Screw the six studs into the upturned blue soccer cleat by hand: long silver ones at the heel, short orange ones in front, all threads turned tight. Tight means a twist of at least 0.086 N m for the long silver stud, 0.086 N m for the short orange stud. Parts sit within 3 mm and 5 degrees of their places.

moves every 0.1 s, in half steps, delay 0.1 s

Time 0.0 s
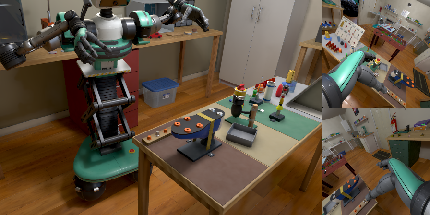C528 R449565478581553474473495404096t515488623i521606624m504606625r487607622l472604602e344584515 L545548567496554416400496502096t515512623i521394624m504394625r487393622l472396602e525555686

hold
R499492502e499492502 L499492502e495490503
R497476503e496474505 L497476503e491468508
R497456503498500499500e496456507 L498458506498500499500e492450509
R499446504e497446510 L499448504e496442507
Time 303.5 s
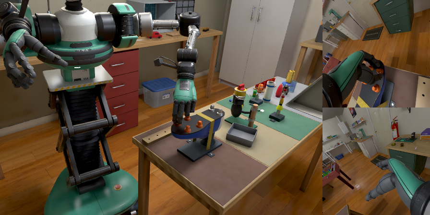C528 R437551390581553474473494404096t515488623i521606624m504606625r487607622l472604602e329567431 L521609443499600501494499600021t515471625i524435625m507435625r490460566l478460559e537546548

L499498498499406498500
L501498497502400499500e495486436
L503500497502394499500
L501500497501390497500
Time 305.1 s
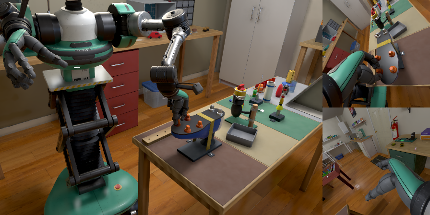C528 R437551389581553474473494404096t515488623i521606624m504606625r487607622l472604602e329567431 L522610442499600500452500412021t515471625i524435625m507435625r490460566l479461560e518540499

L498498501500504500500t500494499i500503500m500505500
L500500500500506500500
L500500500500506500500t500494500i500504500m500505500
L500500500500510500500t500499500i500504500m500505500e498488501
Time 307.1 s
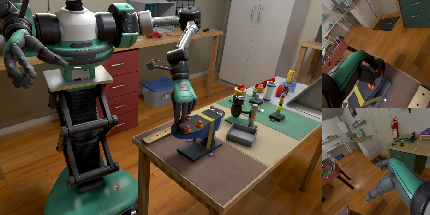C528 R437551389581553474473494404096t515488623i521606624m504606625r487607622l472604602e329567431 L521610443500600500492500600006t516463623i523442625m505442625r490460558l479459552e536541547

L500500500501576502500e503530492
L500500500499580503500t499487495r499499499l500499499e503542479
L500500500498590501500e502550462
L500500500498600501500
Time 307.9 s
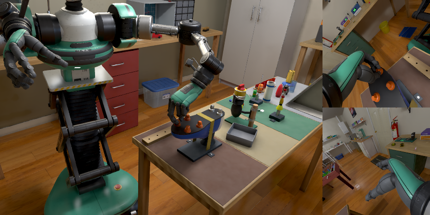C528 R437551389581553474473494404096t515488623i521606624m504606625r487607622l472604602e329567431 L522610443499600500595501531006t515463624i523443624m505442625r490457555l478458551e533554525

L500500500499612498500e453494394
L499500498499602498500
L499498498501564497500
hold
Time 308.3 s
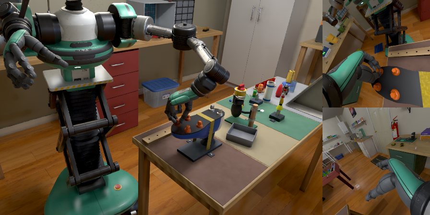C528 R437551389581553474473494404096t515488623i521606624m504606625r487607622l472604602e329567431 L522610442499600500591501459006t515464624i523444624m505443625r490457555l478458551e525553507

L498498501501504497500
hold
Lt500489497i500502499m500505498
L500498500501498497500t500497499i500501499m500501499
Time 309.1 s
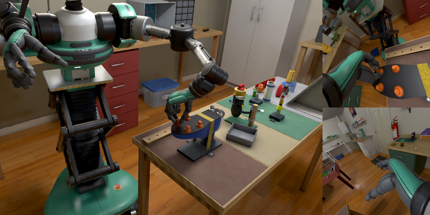C528 R437551389581553474473494404096t515488623i521606624m504606625r487607622l472604602e329567431 L522610442499600500591501458009t515466624i523443624m505442625r490457555l478458551e525553507

L501498502501438497500t500504499i500495500m500495500r500501502l500501501
L499500503500414500500t500504500i500495501m500495500r500502504l500502504e540496581
L501500502500398500500m501496500r500504505l501502506
L502500504500392500500i500498501r500502506l501501503
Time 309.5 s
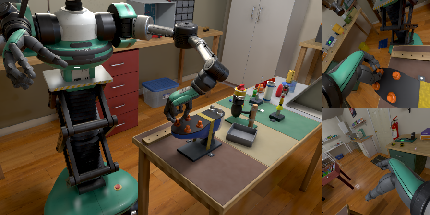C528 R437551389581553474473494404096t515488623i521606624m504606625r487607622l472604602e329567431 L522610442500600501600500509018t515470624i523437625m505437625r490458558l478459553e533552523

L501498502499390498500l500500502e526484603
L498498501499392498500l500500502
L498498501497396499500r500500502
L498498501498404501500r500500502
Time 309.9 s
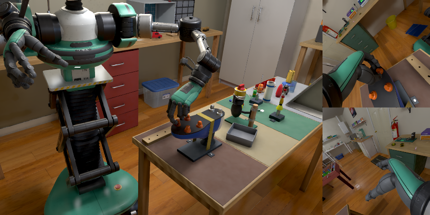C528 R437551390581553474473494404096t515488623i521606624m504606625r487607622l472604602e329567431 L522610443500600501572499569021t515471624i523436625m506435625r490460563l478460556e536550538

L498498501498414501500r500500502l500500502
L497500499500418500500r500500502e499478522
L497500499500418500500
L497498499500418500500l501501501
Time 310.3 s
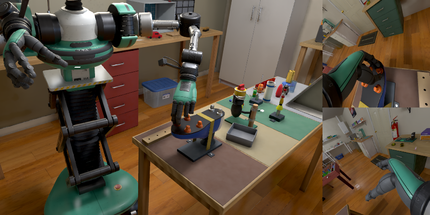C528 R437551390581553474473494404096t515488623i521606624m504606625r487607622l472604602e329567431 L521610443500600501516499599021t515471624i523436625m506435625r490460565l478460559e536546548

L499498498500414500500
L501500497501406497500
L501500497501400497500
L501498497501394497500
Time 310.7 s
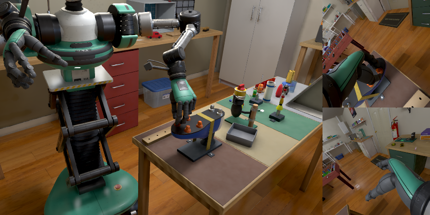C528 R437551390581553474473494404096t515488623i521606624m504606625r487607622l472604602e329567431 L521610443499600501456499590021t515471624i523436625m506435625r490460566l479461560e536544544

L501500497502390499500
L501500497502388499500e474492397
L501500497502390499500
L502498499502390499500
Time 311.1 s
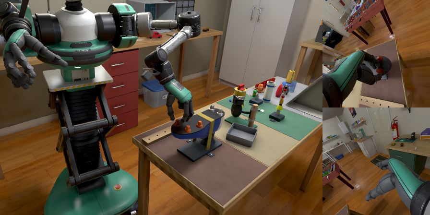C528 R437551390581553474473494404096t515488623i521606624m504606625r487607622l472604602e329567431 L521610442499600500406499534021t515471624i523436625m506435625r490460566l479461560e533543527

L500502500503388501500e459506411
L498504501504388500500e451486414
L500502500504390500500e445468420
L501502502502390499500e448470436
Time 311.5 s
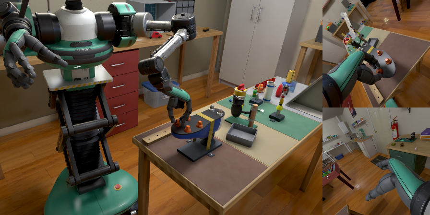C528 R437551390581553474473494404096t515488623i521606624m504606625r487607622l472604602e329567431 L522610442499600500415499448021t515471624i523436625m506435625r490460566l479461560e522541505

L502496499500410500500e460484452
L500496500500452500500
L501500502
hold
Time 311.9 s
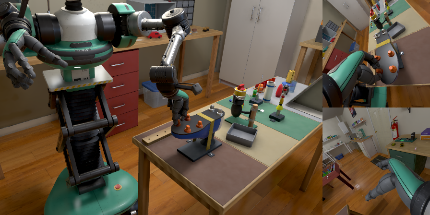C528 R437551389581553474473494404096t515488623i521606624m504606625r487607622l472604602e329567431 L522610442500600500451500413021t515471624i523436625m506435625r490460566l479461560e517539499

hold
L500500500500502500500t500495500i500505500m500504500
L500500500500504500500
L500500500500508500500t500495500i500505500m500504500
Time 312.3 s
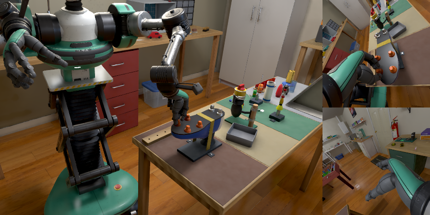C528 R437551390581553474473494404096t515488623i521606624m504606625r487607622l472604602e329567431 L522610442500600500451500413019t515470624i523437625m506436625r490460566l479461560e517539499

L499498503500512500500t500495500i500504500m500504500
L499498503500526500500t500501500i500503500m500504501
L500500500500548500500t500498499i500501500m500499500
L500500500500576500500t501491497i499503499m500501499r500499498l500500499e519476531
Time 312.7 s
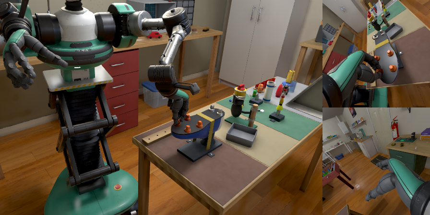C528 R437551389581553474473494404096t515488623i521606624m504606625r487607622l472604602e329567431 L522610442499600500442500419010t515467625i524442626m506441625r490460566l479461560e518538500

L498500501500598500500t501485495i499506497m500504497r500500497l500500497
L499500503500608500500t501488496i499505498l501500497e531464563
L499498503500610500500t500488496i499505498m499506497r500500497
L500498504498612501500t499487495r500500497l501499497
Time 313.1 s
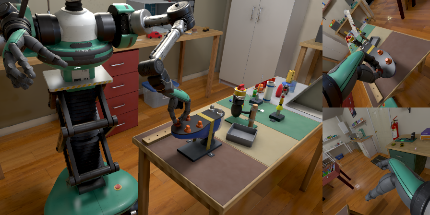C528 R436551389581553474473494404096t515488623i521606624m504606625r487607622l472604602e329567431 L521610442500600500405500470006t517464624i523444625m506441624r490460564l479461557e523533509

L499498503499612503500t499486495i499506498e548514599
L500498504498612501500t498486495m500506497r500500497
L500498504498612501500r500500497l500500498
L500498504498612501500e527542600
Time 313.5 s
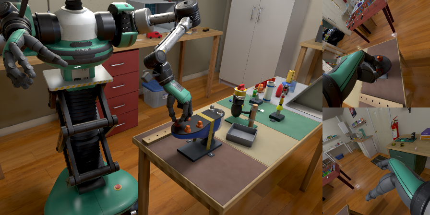C528 R437550389581553474473494404096t515488623i521606624m504606625r487607622l472604602e329566431 L521610442499600501412499548005t517463623i523444625m505442624r490460560l479460555e532534528

L502498504498608501500i499507497m500507497r500499498l500500498
L502500504498598501500
L503498503499586503500t498488496m500508497r499499498l500499499
L503498501499580503500
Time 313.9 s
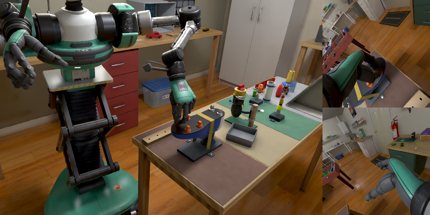C528 R437551389581553474473494404096t515488623i521606624m504606625r487607622l472604602e329567431 L521610443500600501470499595005t517462623i524444625m506441624r491459558l479460552e536540545

L503498501499578503500
L503498501499576503500r500498499l500499499e504538494
Re498498501 L503498501499578503500
L503498501499586503500e501538464
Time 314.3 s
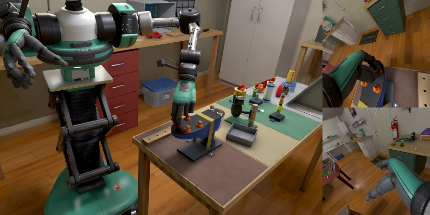C528 R437551389581553474473494404096t515488623i521606624m504606625r487607622l472604602e329567431 L521610443500600501526499596005t516463624i524445624m506441624r490459557l478459552e536544547

L502498499498596501500
L500500500498604501500
L500498500498610501500e483514406
L499498498500612500500
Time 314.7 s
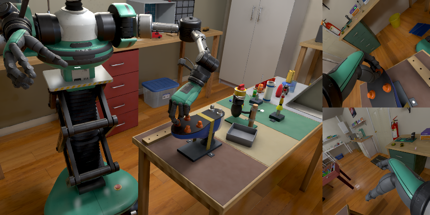C528 R437551390581553474473494404096t515488623i521606624m504606625r487607622l472604602e329567431 L522610443500600500586500551005t516463624i524445624m506441624r490457556l478458551e535552531

L499498498500612500500
L499498498500612500500e453502389
L499498498500604500500
L497498499502568499500
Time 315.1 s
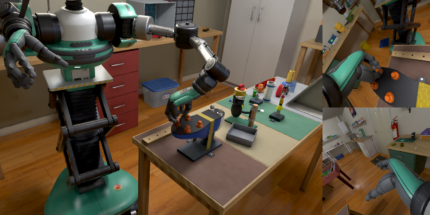C528 R437551390581553474473494404096t515488623i521606624m504606625r487607622l472604602e329567431 L522611443499600500599501484005t516463624i524445624m506441624r490457556l478458551e529553514

hold
Lt498486495i499504499
L498498501499500498500
hold
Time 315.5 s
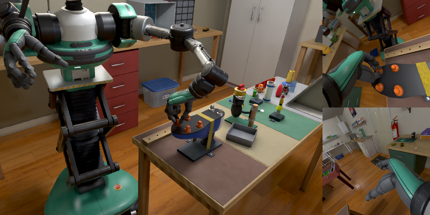C528 R437551389581553474473494404096t515488623i521606624m504606625r487607622l472604602e329567431 L522610442499600500589501455005t516464624i524446624m506442624r490457556l478458551e524553507

Lt498489496i499503499m500505498
Lt499496499i500501499m500502499
L498496501499494498500t500501500i500499500m500499500
L498496501499488498500t500501500
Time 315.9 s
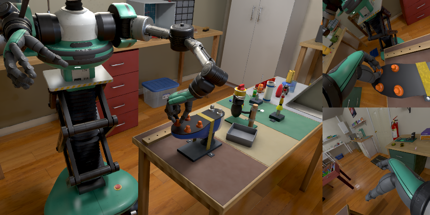C528 R437551389581553474473494404096t515488623i521606624m504606625r487607622l472604602e329567431 L522610442499600500590501456007t516465624i524445624m506441625r490457556l478458551e525553507

L498496501501480497500t500501500i500498500m500498500
L500498500502460499500t500502500i500497500m500497500
L500500500500438500500t500504499i500494500m500495500r500501501l500501501e530496555
L501500502500416500500t499504500i500493501m500497501r500503503
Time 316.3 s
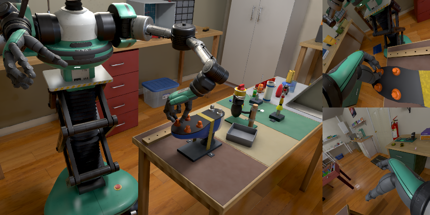C528 R437551389581553474473494404096t515488623i521606624m504606625r487607622l472604602e329567431 L522610442500600501598500482013t516468624i524442624m506438625r490458556l478459551e528553513

L502498504500400500500i500494501r500502506l501502505
L502498504500392500500m500499501r500501504l501501504e535490609
L499500503499390498500r500500503l501502504
L498500501499392498500r500500502l500501504
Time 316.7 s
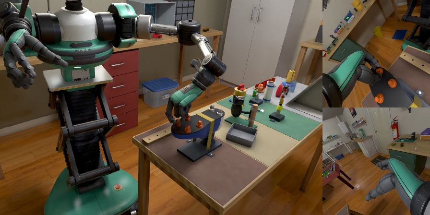C528 R437551390581553474473494404096t515488623i521606624m504606625r487607622l472604602e329567431 L522610443500600501590500544020t515471625i524436625m506436626r490460561l479460555e534552528

L498500501498394501500r500500502l500500504e509480582
L498498501498404501500r500500502
L498498501497414499500r500500502
L498500501499418498500r500500502
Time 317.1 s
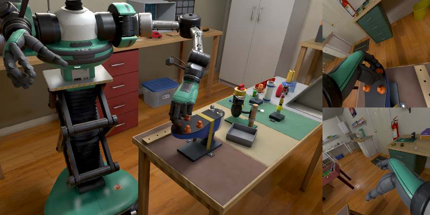C528 R437551390581553474473494404096t515488623i521606624m504606625r487607622l472604602e329567431 L522610443500600501531499595021t515471625i524436625m506435626r490460564l478461559e537547547

L497498499500418500500r500500502
L497498499500418500500
L499500498500414500500
L501498497500408500500
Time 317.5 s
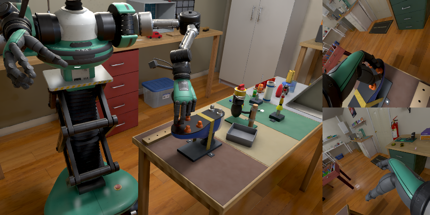C528 R437551390581553474473494404096t515488623i521606624m504606625r487607622l472604602e329567431 L521610443499600501481499598021t515471625i524436625m506435626r490460566l479461560e536545548

L500498496500400500500
L500500496501394497500e492484420
L501500497502390499500
L503498497504388498500
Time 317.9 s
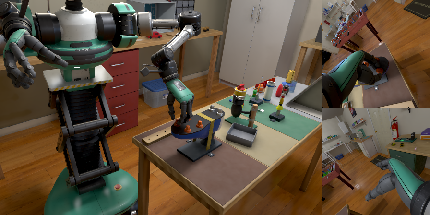C528 R437551390581553474473494404096t515488623i521606624m504606625r487607622l472604602e329567431 L521610442499600499415499553021t515471625i524436625m506435626r490460566l479461560e535543533

L502500499504388498500e468496398
L500500500504390498500
L500500500502390499500
L498504501503390501500e458504418
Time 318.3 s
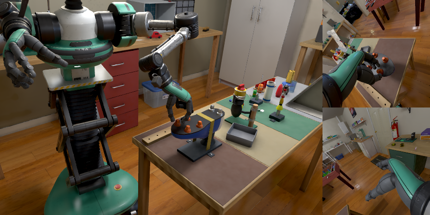C528 R437551390581553474473494404096t515488623i521606624m504606625r487607622l472604602e329566431 L522610442500600499403499477021t515471625i524436625m506435626r490460566l479461560e528545514

L500504500503390501500e450470426
L503500501504390498500e443456429
L502494499502406499500e454472449
L500496500500446500500
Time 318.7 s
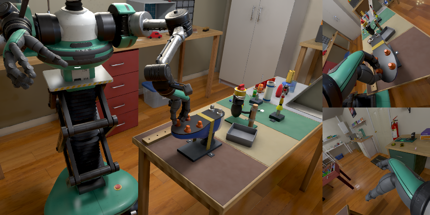C528 R437551389581553474473494404096t515488623i521606624m504606625r487607622l472604602e329567431 L522610442500600500439500421021t515471625i524436625m506435626r490460566l479461560e520540502

hold
hold
hold
L498500501500504500500t500495500i500504500m500505500
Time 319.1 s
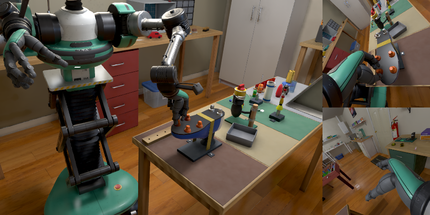C528 R437551390581553474473494404096t515488623i521606624m504606625r487607622l472604602e329567431 L522610442500600500451500413021t515471625i524436625m506435626r490460566l479461560e517539499

L498500501500506500500t500494500m500506500
L500500500500506500500i500505500
L500500500500510500500t500495500i500505500m500505500
L500500500500528500500t500497499i500501500m500501499
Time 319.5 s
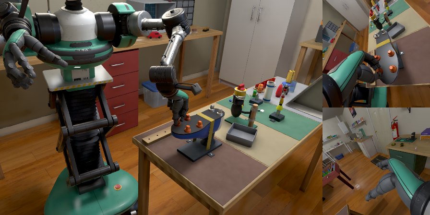C528 R437551389581553474473494404096t515488623i521606624m504606625r487607622l472604602e329567431 L522610442500600500447500415010t515467625i524441625m506441626r490460566l479461560e518539500

L501500502500548500500t501492497i499502499m500503498r500500498l500500498
L501500502500576500500t501486495i499504498m500506497r500500497e519474531
L501500502500598500500t501484494i499506498m500507497l501500497
L499498503498608501500t501484494i499506498m500507497r500500497e532470560
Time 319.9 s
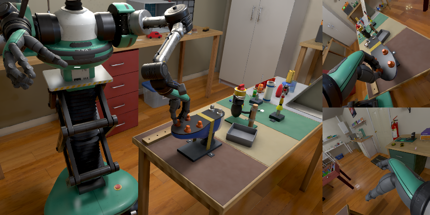C528 R436551389581553474473494404096t515488623i521606624m504606625r487607622l472604602e329567431 L521610442500600500417500444007t516465624i523442625m506443625r490460564l478461558e520536503

L499500503498610501500m500507497r500500497l501499498
L501500502500612500500t499484495l501500498e539484583
L499500503501612502500t498485495r500500497l500500498e544510594
L499500503499610503500
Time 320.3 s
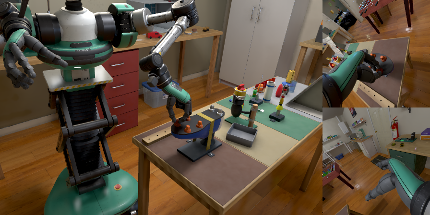C528 R437551389581553474473494404096t515488623i521606624m504606625r487607622l472604602e329567431 L521610442500600501405499530006t517464624i523443625m506443625r490460560l479460555e530532523

L499500503499610503500r500499497l500500498
L499500503498612501500e527538602
L499500503498610501500t497486495l500499498
L499500503499598503500
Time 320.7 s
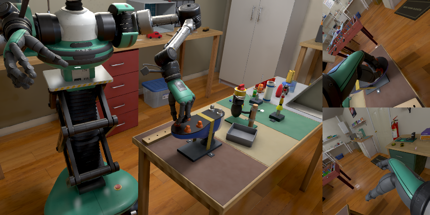C528 R437551390581553474473494404096t515488623i521606624m504606625r487607622l472604602e329567431 L521610442500600501446499584006t517463624i524442625m506442625r491459558l479460553e535537538

L501500502499586503500t497486495i499507498m500509497r499499499
L501500502499580503500
L501500502499578503500l500499499
L500500500499576503500r500499499e504540494
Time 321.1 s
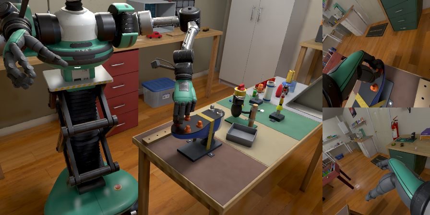C528 R437551389581553474473494404096t515488623i521606624m504606625r487607622l472604602e329567431 L522610443501600501513499599006t515463624i524443625m506442625r490459557l478459552e536542547

L500502500499580503500
L501502502501590502500
L501502502501598502500
L500502500501606502500
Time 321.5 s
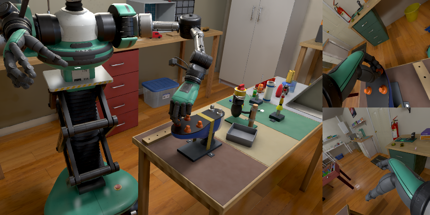C528 R437551390581553474473494404096t515488623i521606624m504606625r487607622l472604602e329567431 L522610443500600500569500573006t515464624i524443625m506442625r490458556l478458551e536549540

L500502500501610502500
L500500500500612500500e472512392
L500500500500612500500
L500500500500612500500
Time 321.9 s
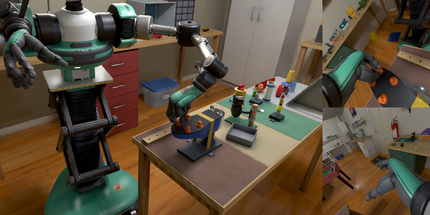C528 R437551389581553474473494404096t515488623i521606624m504606625r487607622l472604602e329567431 L522610442499600499600501502006t514464624i524444625m506442626r490458556l478458551e531553519

L498500501502602499500e450498406
L498500501502564499500t500486495i499504498r500499499
L500500500501526497500m499507497
hold
